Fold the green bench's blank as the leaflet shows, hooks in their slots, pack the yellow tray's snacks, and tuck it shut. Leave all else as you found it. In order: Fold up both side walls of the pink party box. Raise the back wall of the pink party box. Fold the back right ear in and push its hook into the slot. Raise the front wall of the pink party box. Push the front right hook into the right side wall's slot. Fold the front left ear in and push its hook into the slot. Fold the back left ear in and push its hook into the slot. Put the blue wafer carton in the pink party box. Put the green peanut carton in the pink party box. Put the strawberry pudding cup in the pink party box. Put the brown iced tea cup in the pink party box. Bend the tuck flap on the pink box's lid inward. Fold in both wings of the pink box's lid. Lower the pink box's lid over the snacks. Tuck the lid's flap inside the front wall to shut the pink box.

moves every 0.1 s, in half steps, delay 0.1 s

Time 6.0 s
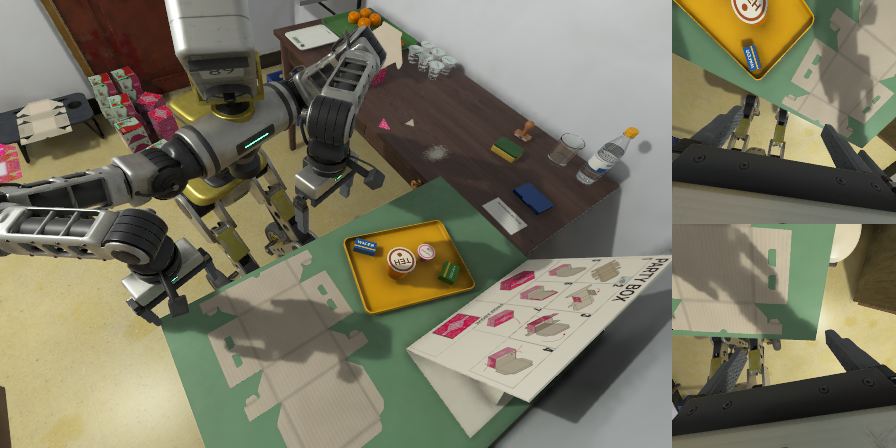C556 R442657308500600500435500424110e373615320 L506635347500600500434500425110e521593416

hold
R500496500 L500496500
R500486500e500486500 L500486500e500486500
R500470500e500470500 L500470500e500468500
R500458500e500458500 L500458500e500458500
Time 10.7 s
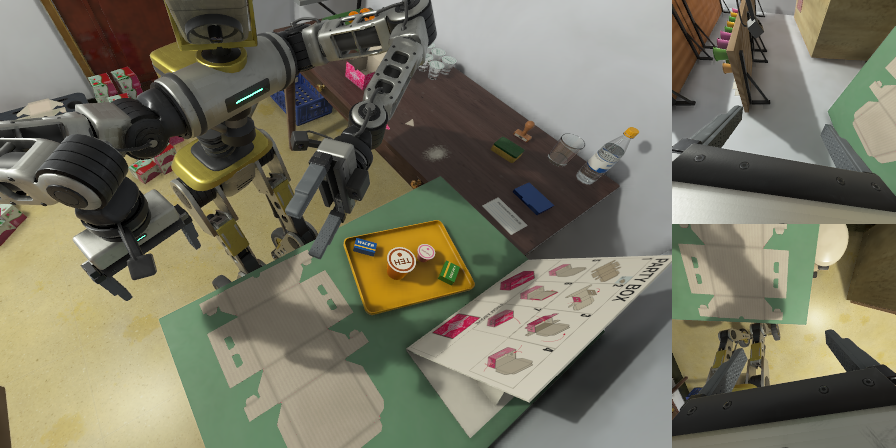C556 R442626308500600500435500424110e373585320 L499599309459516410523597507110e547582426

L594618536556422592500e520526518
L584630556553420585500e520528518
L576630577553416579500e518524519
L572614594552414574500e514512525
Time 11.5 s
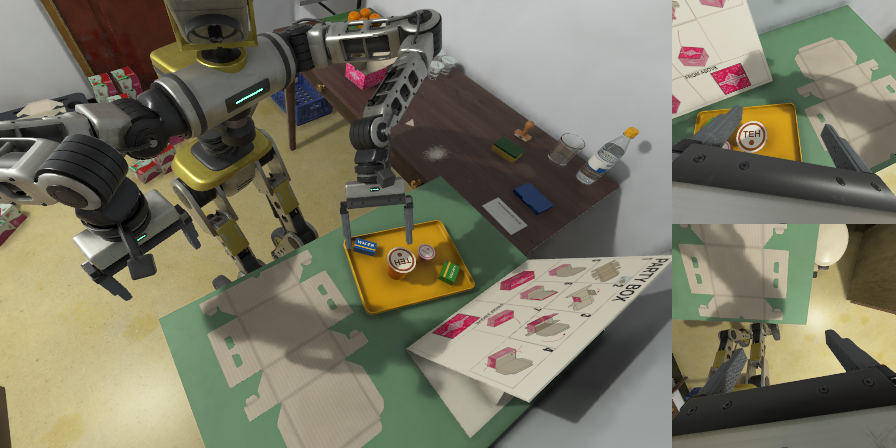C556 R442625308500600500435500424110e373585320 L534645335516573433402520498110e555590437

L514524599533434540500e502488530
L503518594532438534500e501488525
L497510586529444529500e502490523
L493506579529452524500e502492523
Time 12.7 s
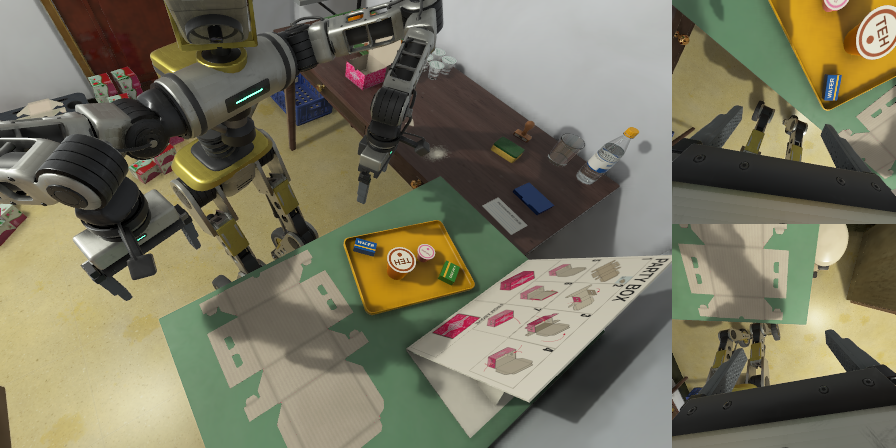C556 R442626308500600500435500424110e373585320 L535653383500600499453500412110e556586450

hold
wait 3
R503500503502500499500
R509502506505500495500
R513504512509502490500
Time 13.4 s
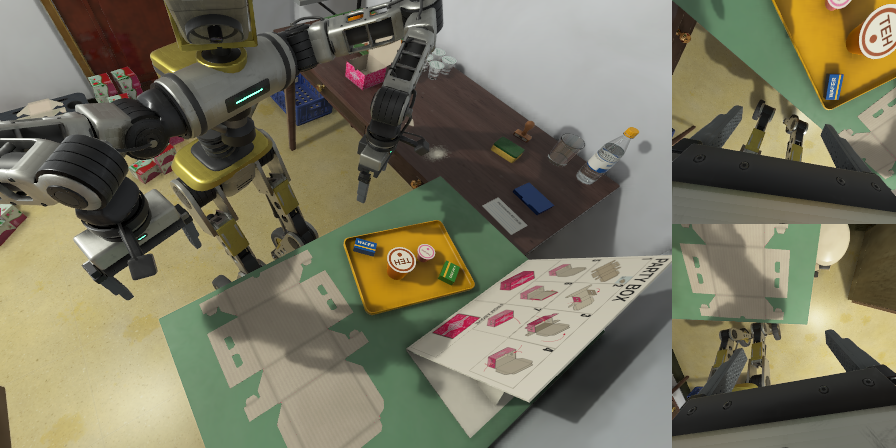C556 R443626309501600501435501424110e373585320 L535653383500600500453500412110e556586451

R520506518512502487500e494508500
R525506523515502483500e493506502
R531504529518504480500e492512500
R539500533521506475500e492518498
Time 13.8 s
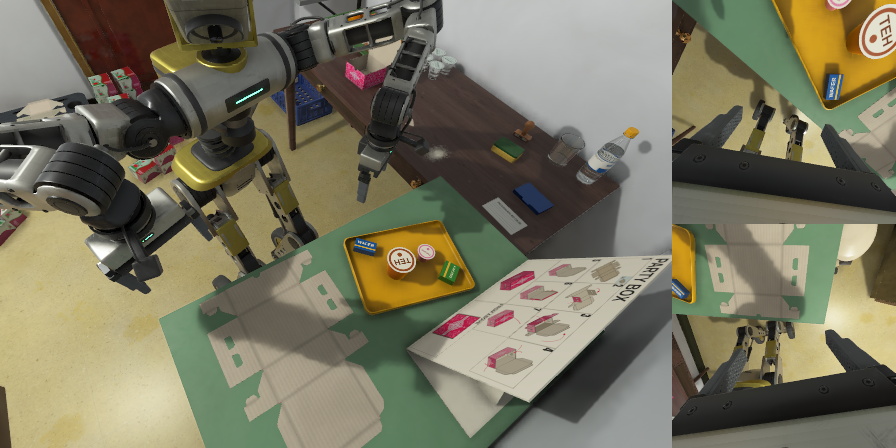C556 R448627313512599511434516426110e372586320 L535653383500600500453500412110e556586451

R544496537526506472500e493520496
R547490542531508471500e493522496
R552484543536510468500e493524496
R556474544539514465500e493528496
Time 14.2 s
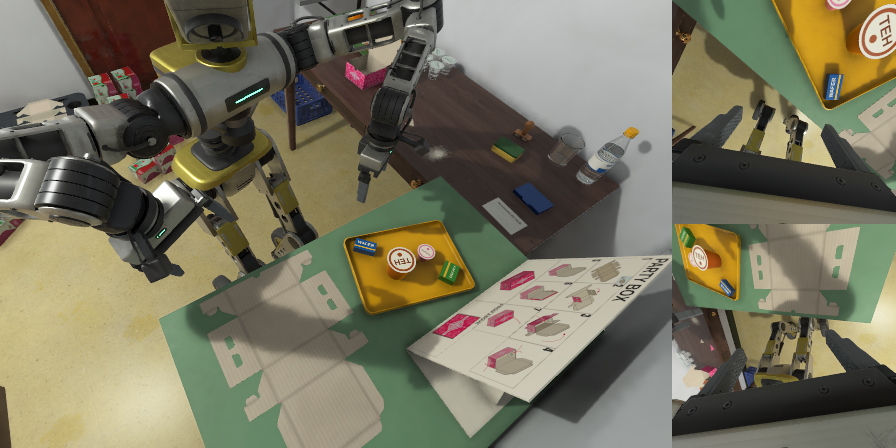C556 R457625322533590530437544437110e370590319 L535653383500600500453500412110e557585450

R559462543544516462500e491534495
R560450539548518461500e493536494
R559440533552520462500e496538493
R558430524556522463500e498540491
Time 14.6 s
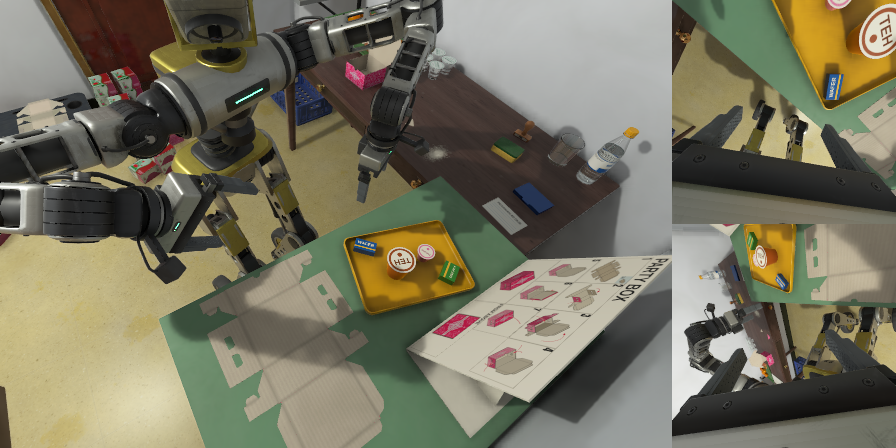C556 R471616331560562550448578466110e369597318 L535653383500600500453500412110e556586450

R556422513562526463500e498540493
R552416498567528467500e498540493
R548416482572530470500e503544490
R543420464578530474500e507546489
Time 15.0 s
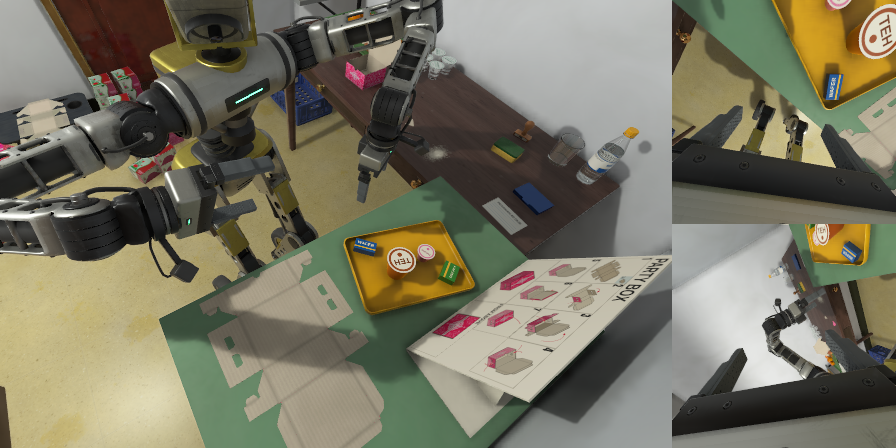C556 R482599332582517555469593517110e368605317 L535653383500600500453500412110e556585450

R539430448581530478500e511544489
R537446433583530485500e516546486
R538468423587530493500e518544486
R539492419591528500500e520542487
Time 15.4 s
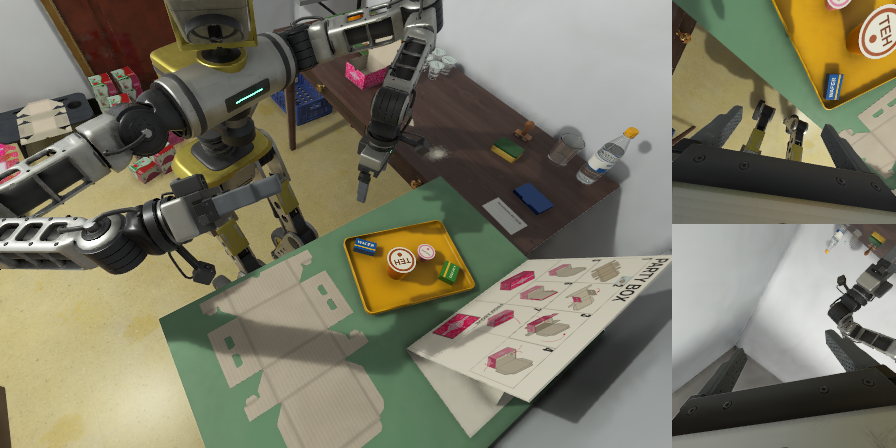C556 R491585320592477532491567574110e371615314 L535653383500600500453500412110e556585450

R540522422593524509500e526540487
R544552431595520518500
R548580447599516525500
R549602466601512532500e544538485
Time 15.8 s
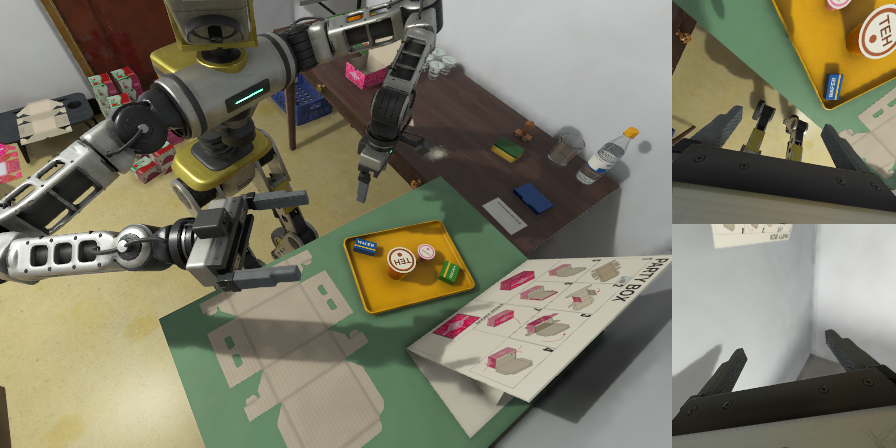C556 R500592304597476496504501600110e376623312 L535653383500600500453500412110e556586451

R550620491605506539500e548538484
R548632515612502545500e552532483
R542632534618506547500e557526482
R535614545614510546500e561516481
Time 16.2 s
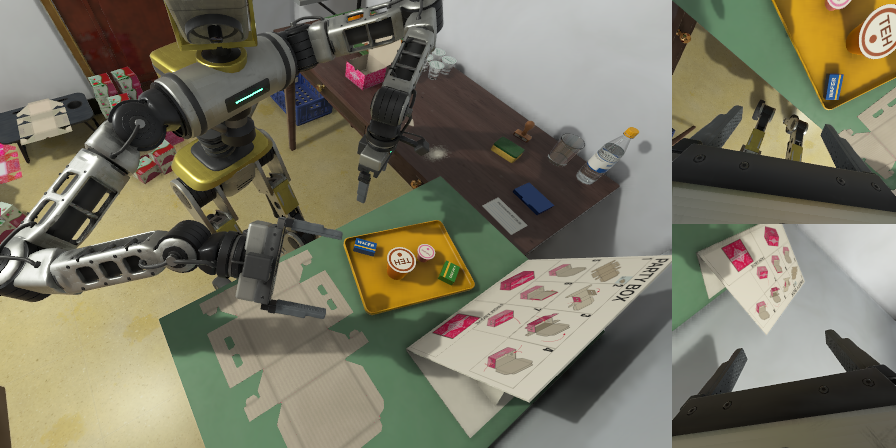C556 R511619304598515488519429568110e386631308 L535653383500600500453500412110e556585450

R527590547601516540500e561504483
R520570541589522537500e554500486
R515556535582526535500e551500489
R512548532573530535500e546496490
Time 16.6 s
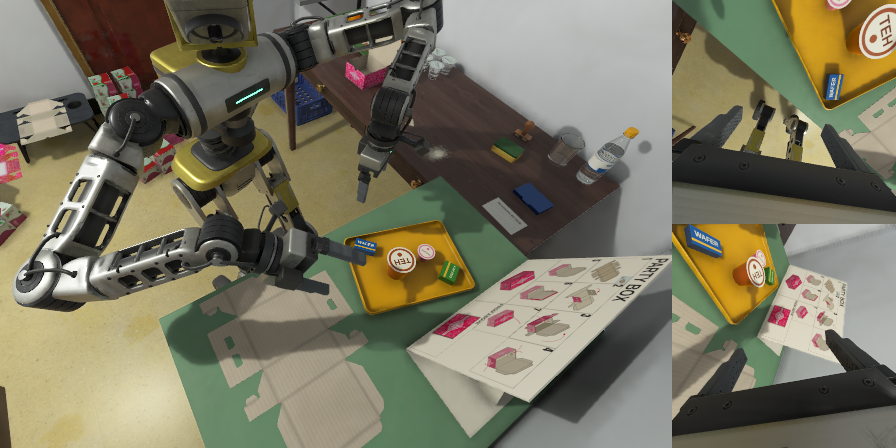C556 R517638314587549500549413500110e399633304 L535653383500600500453500412110e556585450

R509542529565532534500e546488490
R507536527561536535500e544488491
R503530526555538536500e543486493
R501528527549540534500e545478494
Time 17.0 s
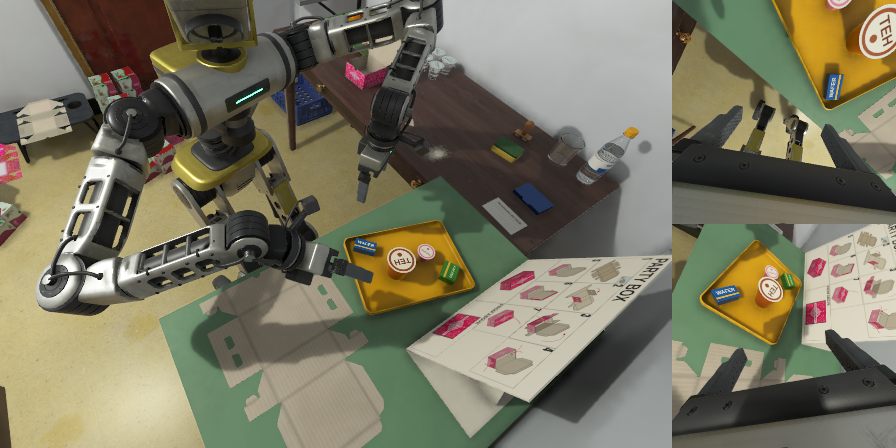C556 R518647320573568508561441448110e410632302 L535653383500600500453500412110e556585450

R498526524544542535500e541478495
R494522521540542536500e542478497
R492518521534542536500e540478498
R491516518528542535500e539478500
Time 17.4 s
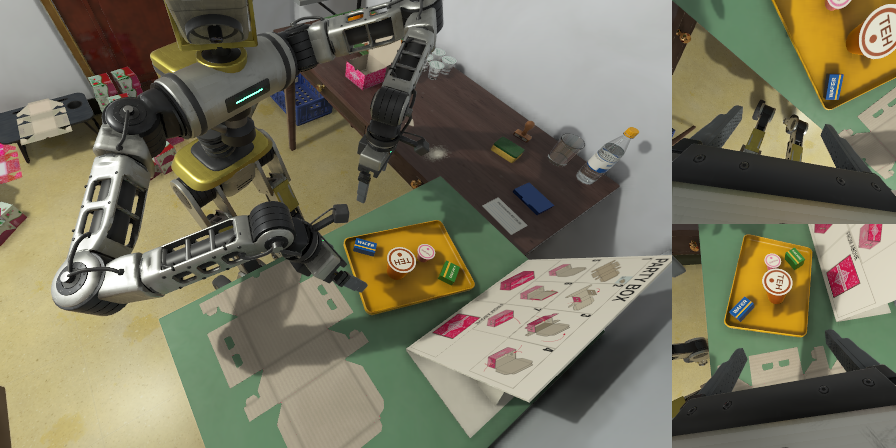C556 R518652326555582513550479416110e419627301 L535653383500600500453500412110e556585450

R488512515522542533500e534472499
R486510513518542532500e533474501
R485506510514542531500e532476503
R485504508512540530500e532476505
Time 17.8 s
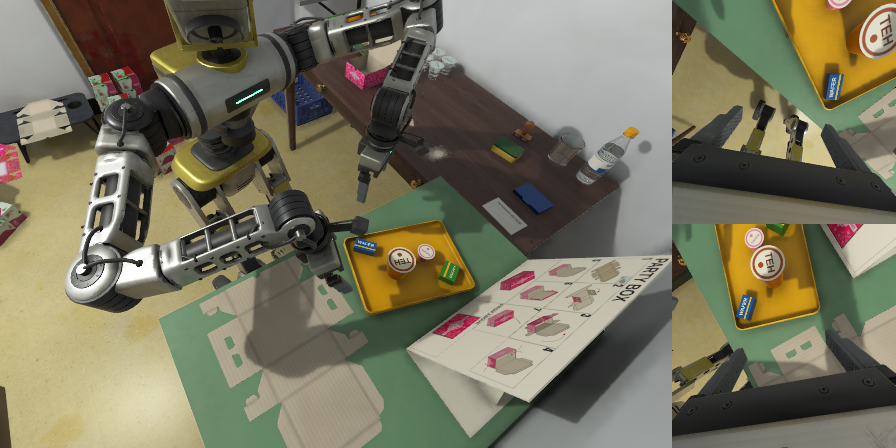C556 R515655329537592512523503403110e427622301 L535653383500600500453500412110e556586450

R486502506509540527500e526474503
R484502504503538526500e526474505
R485500502502536523500e524478504 Le500502500
R487496503501532521500e518476503
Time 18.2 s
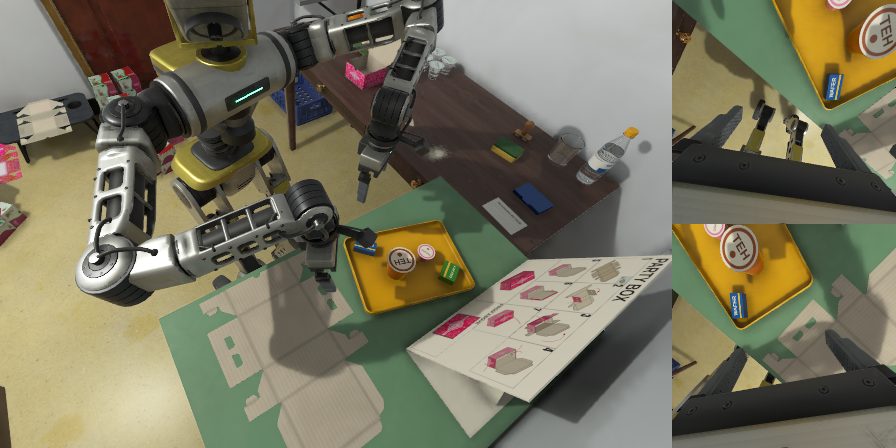C556 R512655330521598508492510401110e433616302 L535653383500600500453500412110e557585450

R485498500499530518500
R488494499498528516500
R488496499498524514500
R492494500497522512500e510484503
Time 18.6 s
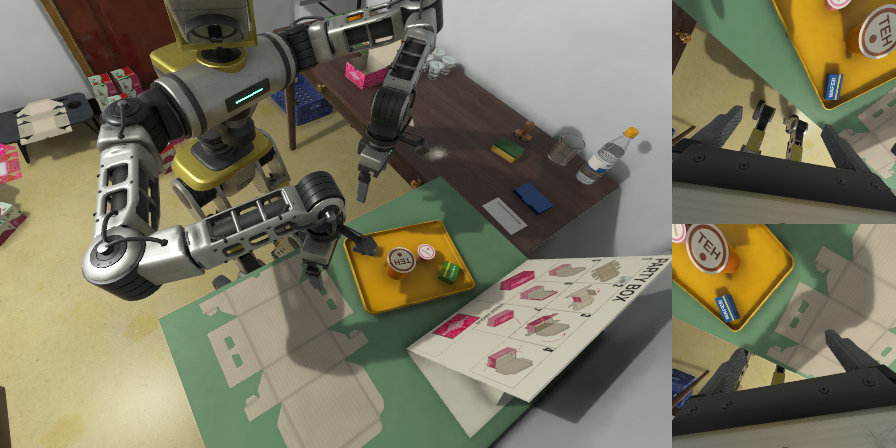C556 R508654330509600504468506405110e437613303 L535653383500600500453500412110e557586451

R492496500497518512500e509480505 Le500500500
R492498500497514510500
R494498498496512505500
R498494499497508503500
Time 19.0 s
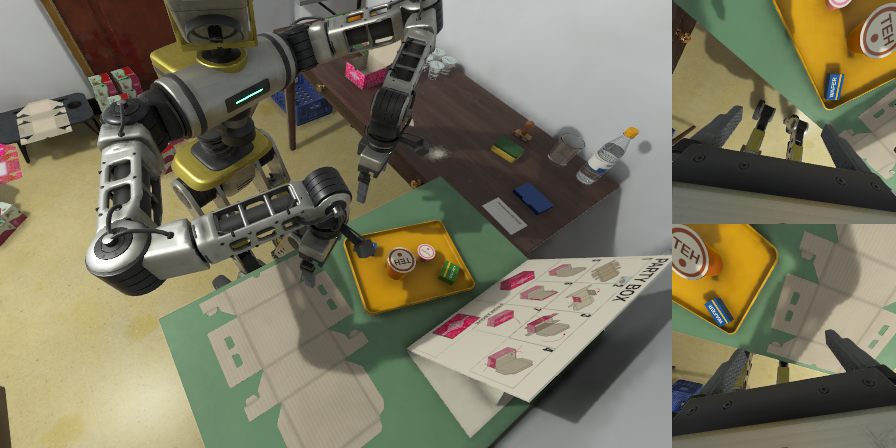C556 R507654330501600501456502410110e439609304 L535653383500600500453500412110e557586450

R498498499499504502500
R498500499499502502500
hold
R500500500
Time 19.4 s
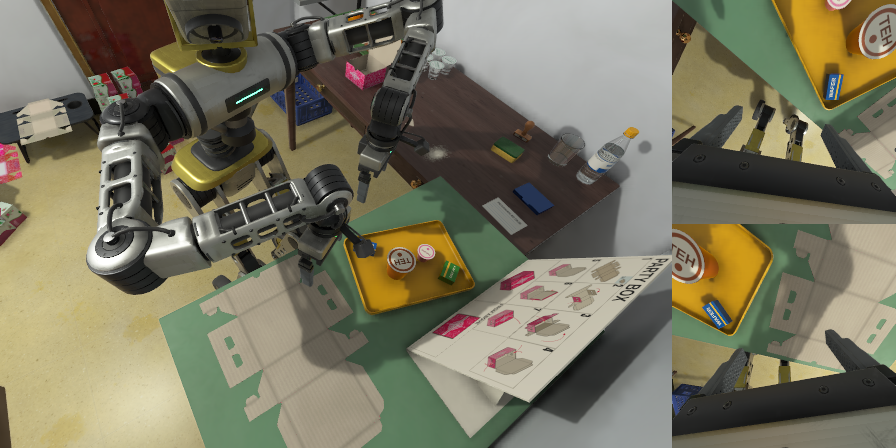C556 R506653330500600500453500412110e440609304 L535653383500600500453500412110e557586451

hold
E501500
E514505
E541514
E575524
E601533
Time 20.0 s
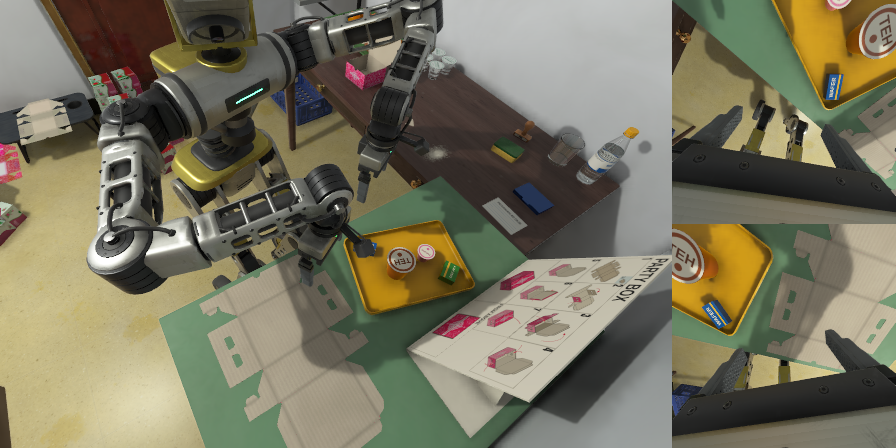C556 R506653330500600500453500412110e440609304 L535653383500600500453500412110e557586451

E612536
E604534
E578525
hold
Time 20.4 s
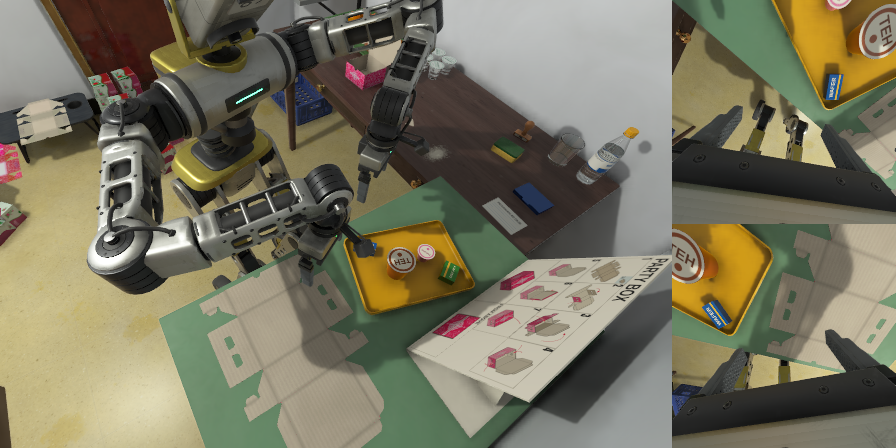C556 R506653330500600500453500412110e440609304 L535653383500600500453500412110e557586451

hold
hold
hold
hold
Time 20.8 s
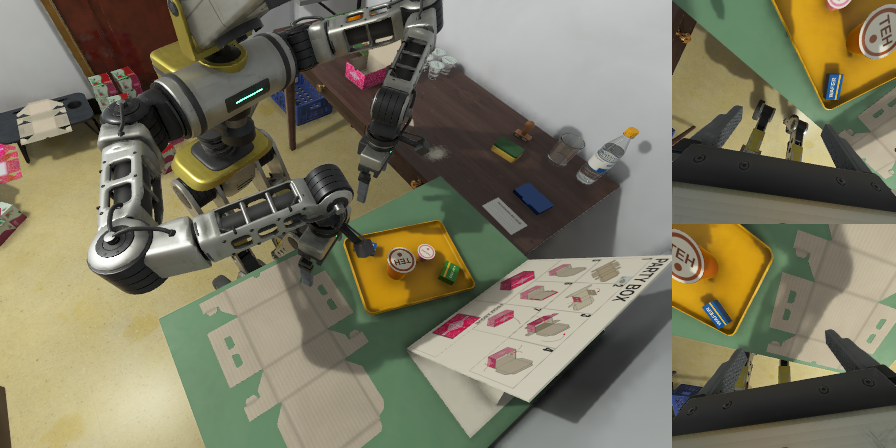C556 R506653330500600500453500412110e440609304 L535653383500600500453500412110e557586451

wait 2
B498500496
B493500483
B486500467
L497498500 B483501459
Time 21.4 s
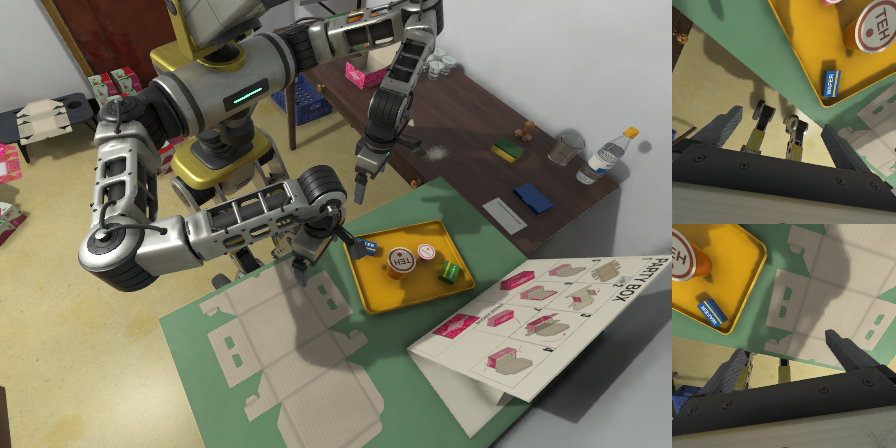C556 R502653329500600500450500413110e436609305 L532653381500600500450500413110e556586449

B485501464
B491500479
B497500488
B501500480
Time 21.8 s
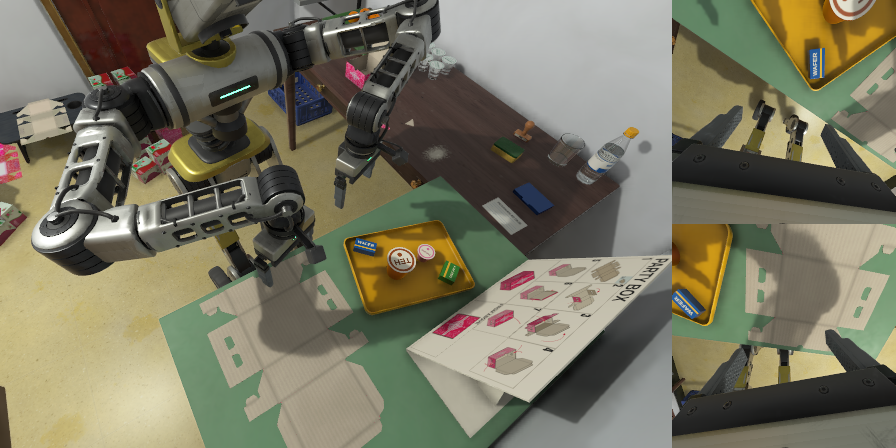C556 R488653328500600500442500418110e420609311 L523653377500600500442500418110e553586441

B502500463
R497500497 B501500448
L497500497 B500500440
B500500441
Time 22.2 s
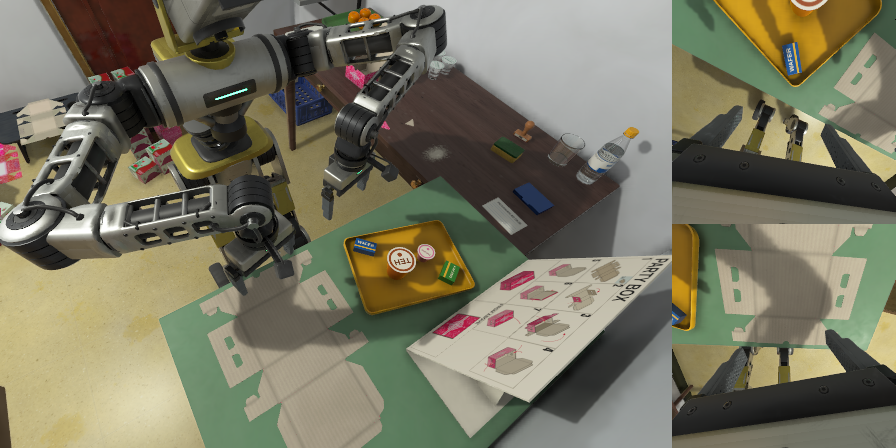C556 R476653322500600500433500426110e408609313 L516653366500600500433500426110e554586429

B500500449
B500500462
B500500479
R502500501 L502500501 B503500489
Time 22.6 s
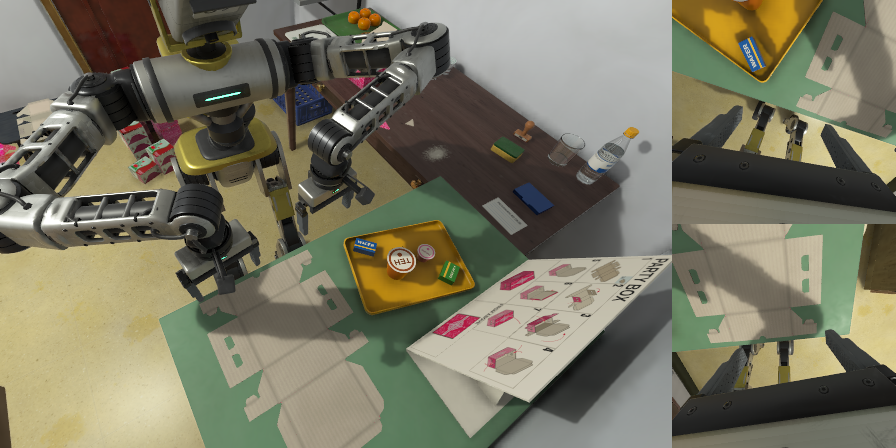C556 R460653317500600500423500436110e390609319 L506653355500600500423500436110e553586411

L503500502 B510500481
B517499467
B520499461
B516500469
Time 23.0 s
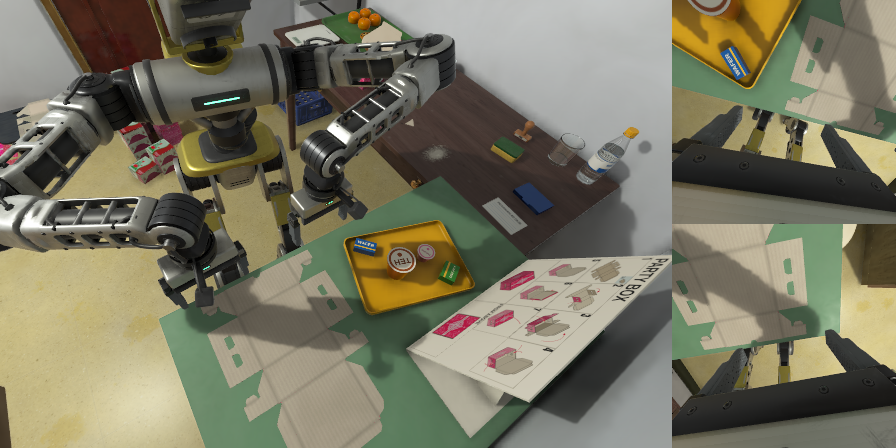C556 R454653311500600500419500442110e385609318 L503653346500600500419500442110e553586400

L499500502
R503498503
hold
L500500500
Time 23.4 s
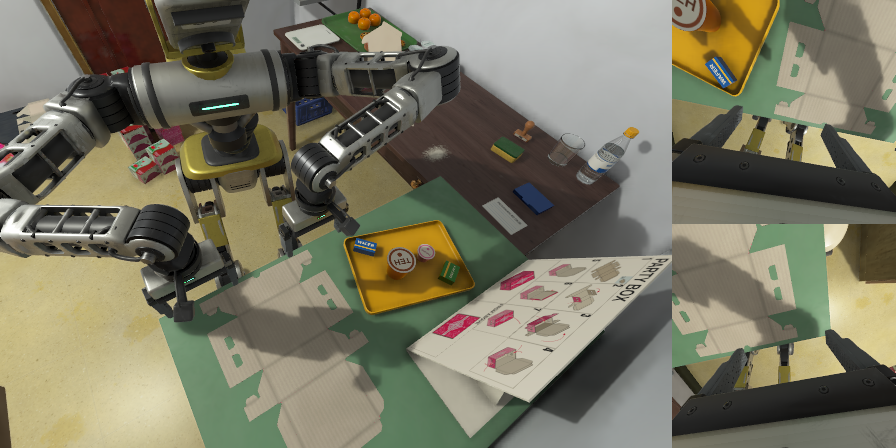C556 R451653308500600500416500445110e380609318 L501653341500600500416500445110e553586389

hold
hold
R500502500500500500460 L500502500500500500460
R498516499500500500460 L500516500500500500460
R498532499500500500460 L498532499500500500460
